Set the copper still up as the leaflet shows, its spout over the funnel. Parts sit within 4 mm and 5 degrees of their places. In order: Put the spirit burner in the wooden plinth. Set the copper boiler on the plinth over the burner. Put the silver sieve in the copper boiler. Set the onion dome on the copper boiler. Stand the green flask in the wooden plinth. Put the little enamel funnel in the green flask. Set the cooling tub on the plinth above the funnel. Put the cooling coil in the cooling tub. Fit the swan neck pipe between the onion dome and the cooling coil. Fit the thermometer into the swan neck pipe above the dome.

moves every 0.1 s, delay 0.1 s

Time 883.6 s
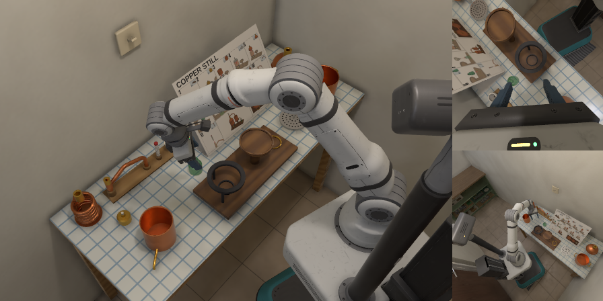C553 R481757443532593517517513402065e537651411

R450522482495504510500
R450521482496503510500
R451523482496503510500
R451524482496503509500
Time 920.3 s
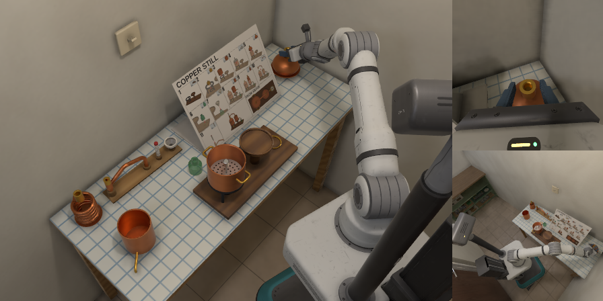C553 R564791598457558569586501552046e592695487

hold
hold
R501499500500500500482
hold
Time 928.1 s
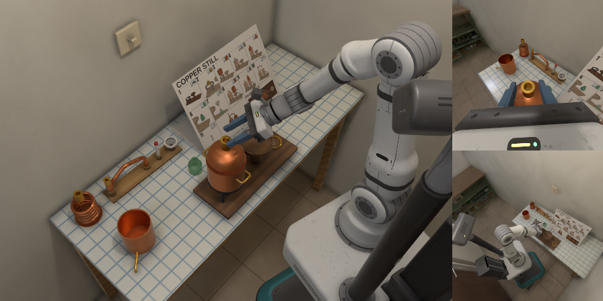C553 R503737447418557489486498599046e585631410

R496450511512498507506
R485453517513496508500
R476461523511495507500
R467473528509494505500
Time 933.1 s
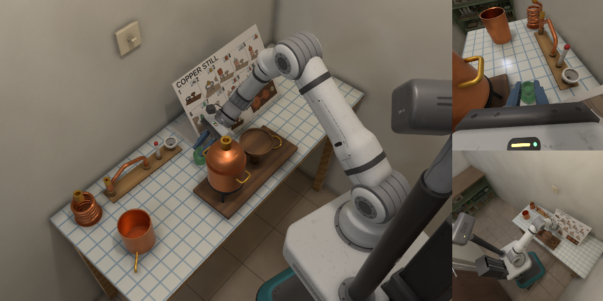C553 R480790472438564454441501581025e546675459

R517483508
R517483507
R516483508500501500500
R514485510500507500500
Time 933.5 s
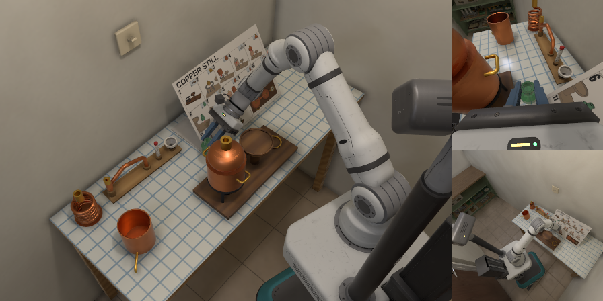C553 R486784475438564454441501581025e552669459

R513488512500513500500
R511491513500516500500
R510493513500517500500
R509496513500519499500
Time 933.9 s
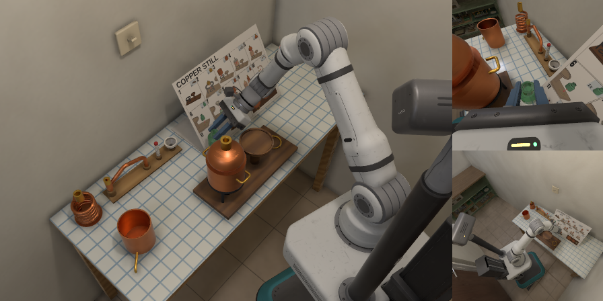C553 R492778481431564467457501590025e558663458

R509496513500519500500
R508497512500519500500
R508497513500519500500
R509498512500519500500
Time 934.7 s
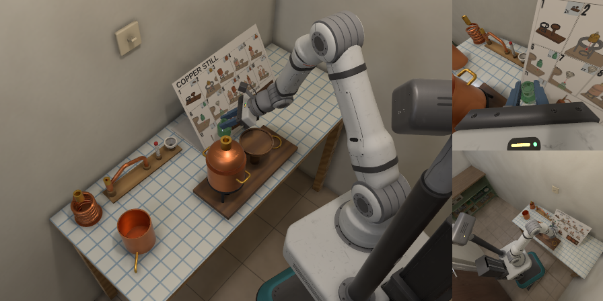C553 R500776492424564509512501599025e564655452

R512499512500519500500
R513499512500519500500
R515500511500518500500
R518502510500516500500
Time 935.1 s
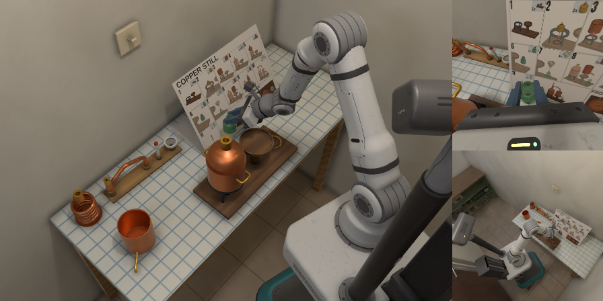C553 R505776497429564529539501592025e565653449

R521503508500513500500
R523504505501508500500
R524504503
R525503502
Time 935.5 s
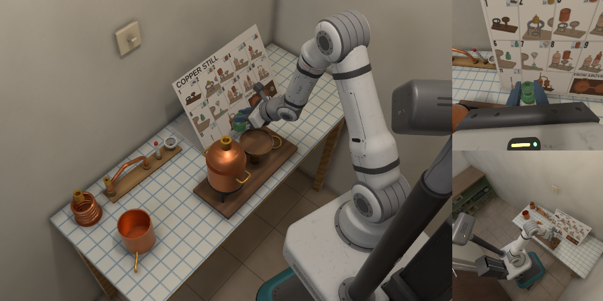C553 R514778500435564540553501585025e566652449

R525501502
R525500501
R525501501
R524504501
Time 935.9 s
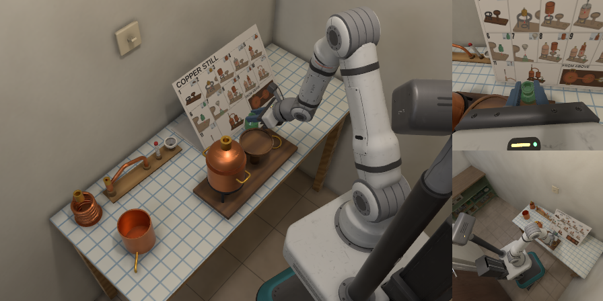C553 R524778500434564540553501585025e572652452

R524506500
R523507498
R523508495
R521510491
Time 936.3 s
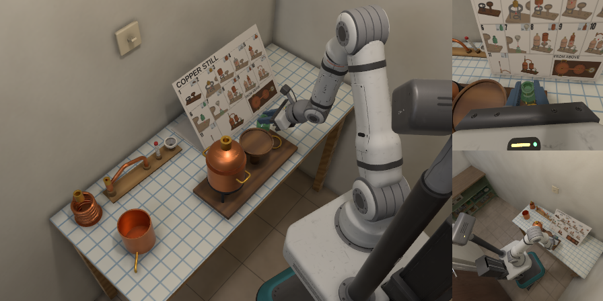C553 R535781500434564540553501585025e578652455

R519512490
R516514491
R513514493
R507509496
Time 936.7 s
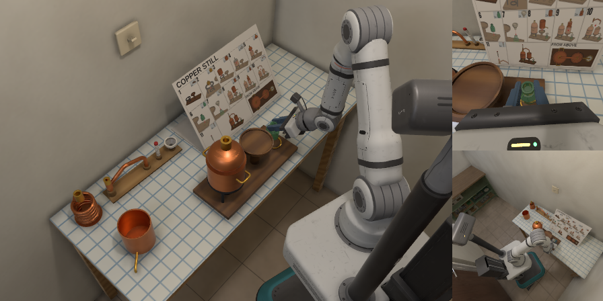C553 R542785496434564540553501585025e583656460

R502503498
hold
hold
R500505500
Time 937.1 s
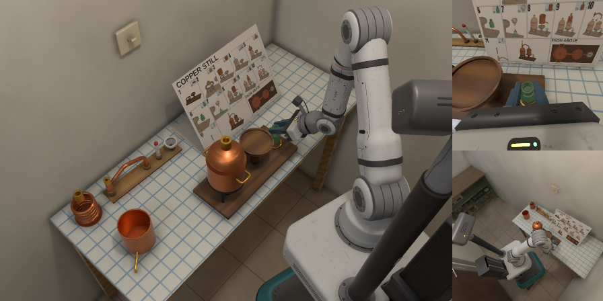C553 R543788495434564540553501585025e584658462

R500511500
R500513500
R500512500
R500509500
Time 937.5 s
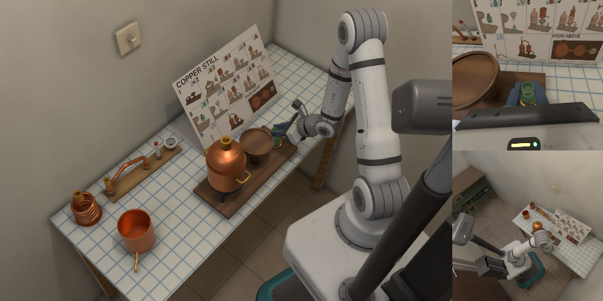C553 R543792495434564540553501585025e583661465

R500507500
hold
R500501500
hold
hold
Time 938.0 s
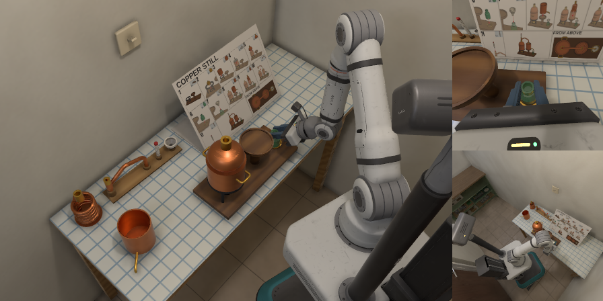C553 R543794495434564540553501585025e582664468

R500500500
hold
hold
hold
R500500500500500500515
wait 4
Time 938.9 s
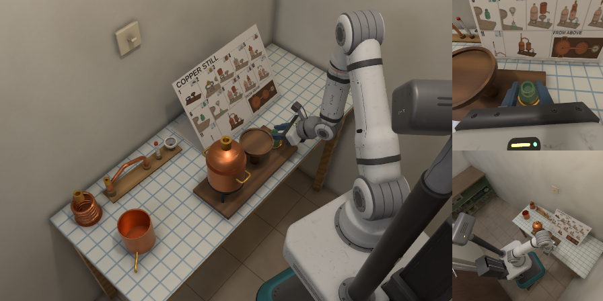C553 R543794495434564540553501585037e582664468

hold
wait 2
R504492498
R507483495
R508478494
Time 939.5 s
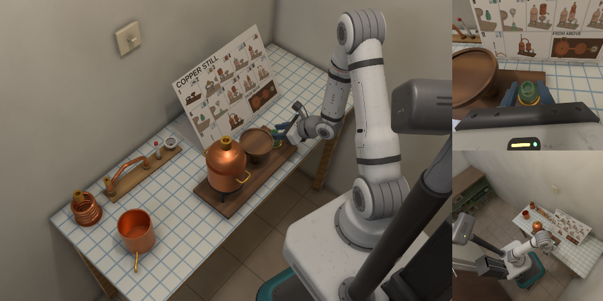C553 R544792495434564540553501585040e583663467

R506478495
R499480502
R492482507
R486483510
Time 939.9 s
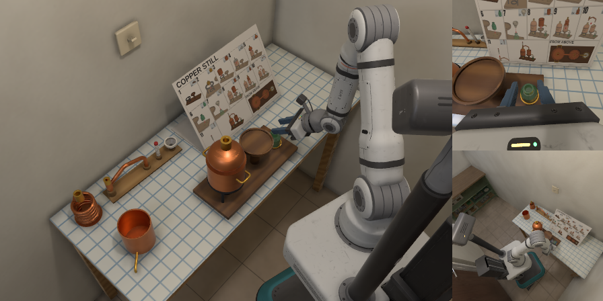C553 R545783494434564540553501585040e586654459

R484483509
R483483506
R482484502
R481485501
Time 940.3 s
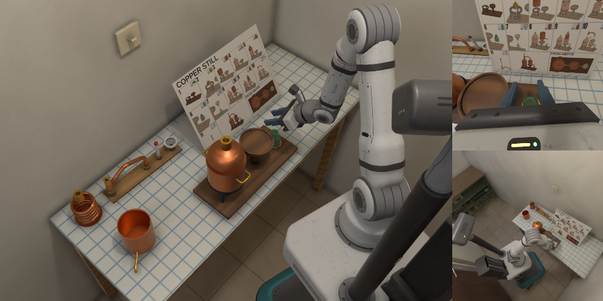C553 R538776497435564540553501585040e583649452

R480485500500500500522
R480485499500499500500
R480485497500497501500
R477485495500492502500
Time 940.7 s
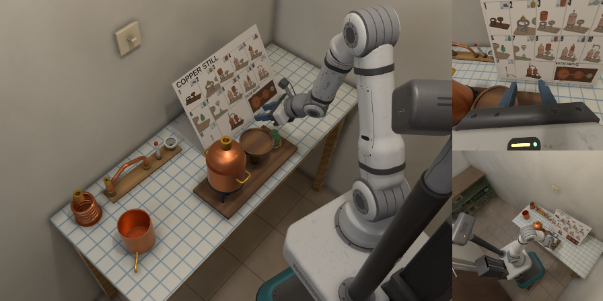C553 R530770497434564540552501585049e579645445

R474485493499487503500
R471486491498481502500
R469489489497478501500
R470492487496476498500
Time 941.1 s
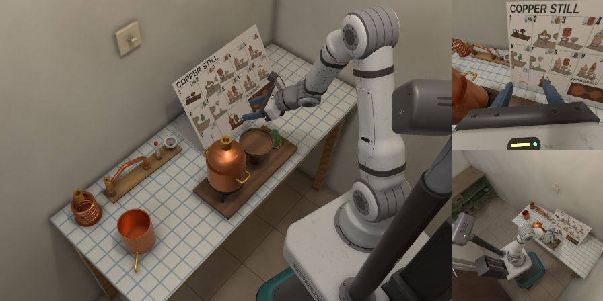C553 R518764494425562523533504594062e578644442

R472494487496476495500
R475496487498476492500
R477498487499475490500
R478500488501475487500
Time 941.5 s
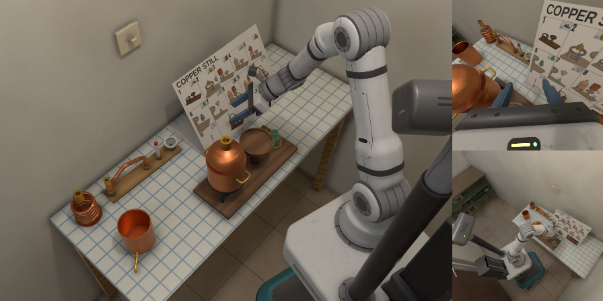C553 R507762489428569494499507600062e574645443

R479501490503476485500
R479502490506478483500
R480504491508478481500
R479505493511479480500
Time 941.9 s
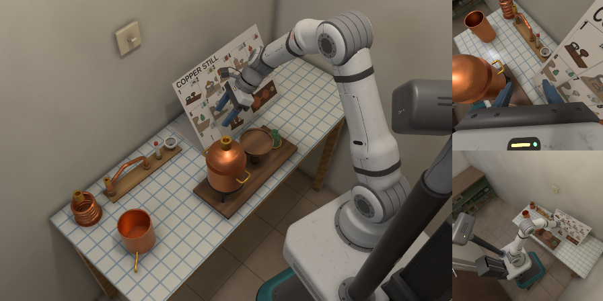C553 R497762485451584478466506594062e565648443

R478507494513481479500
R477508495515482480500
R476510497516484481500
R477512498515487484500
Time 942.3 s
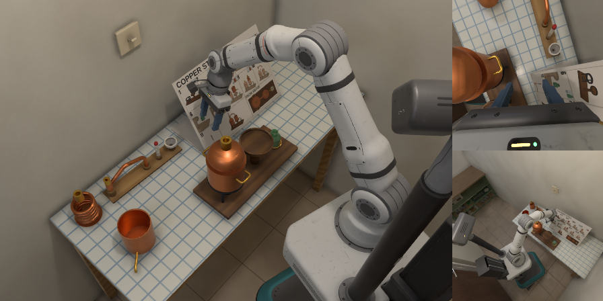C553 R487765482484598486442502582062e553652439

R478514499512490488500
R480514500507493493500
R481515500503497498500
R482515500501499500500
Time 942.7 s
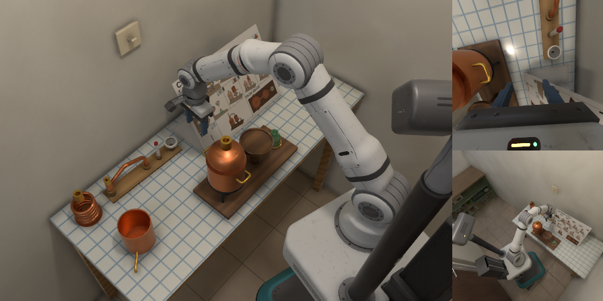C553 R479771482500600499433500574062e540659436

R482515501
R481515501
R481515501
R481514501
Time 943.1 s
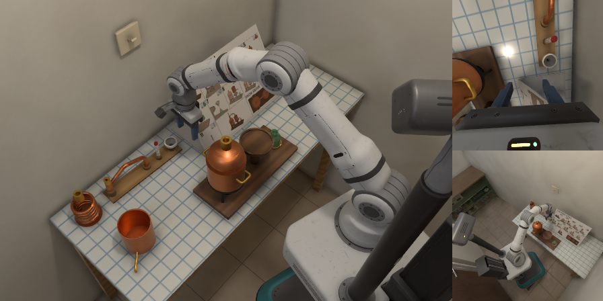C553 R470778482500600500432500573062e534666438

R482515502
R482516503
R483516504
R484516506
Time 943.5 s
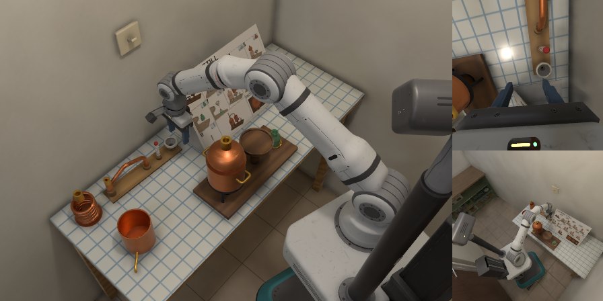C553 R462785483500600500432500573062e528674440

R486516509
R487516511
R488516512
R491517512
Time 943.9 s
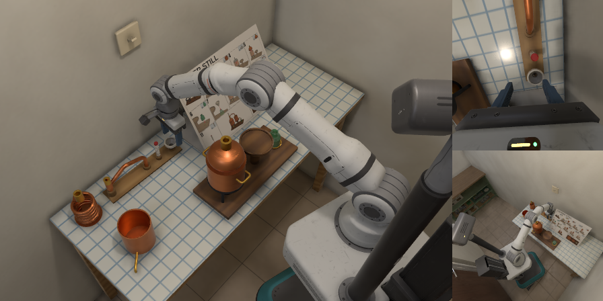C553 R456792487500600500432500573062e523684442

R493516511
R496510507
hold
hold
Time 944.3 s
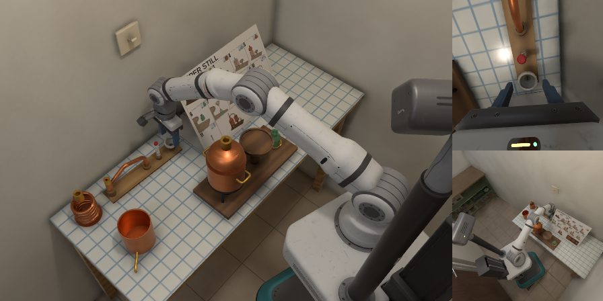C553 R454797491500600500432500573062e520692445

hold
R500500500
hold
R500506500
R501516500
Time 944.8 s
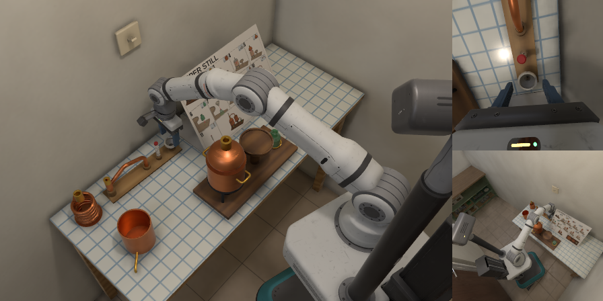C553 R454797491500600500432500573062e521692445

R501523500500499499495
R500523500
R499516500500500500500
R500508500
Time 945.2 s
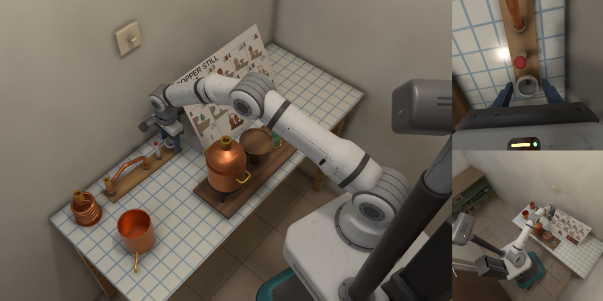C553 R454805491501600500431501573060e519698446

hold
hold
R500499500500500500485
hold
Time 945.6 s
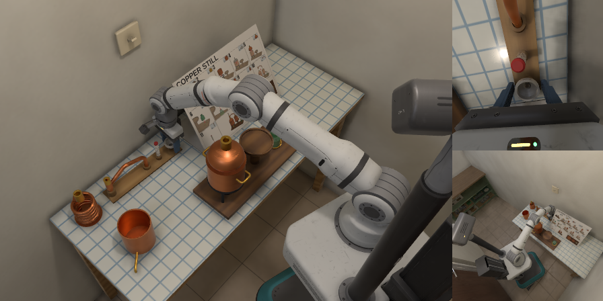C553 R454807491500600500432500573057e519699447

hold
hold
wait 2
R500492499
R501483499
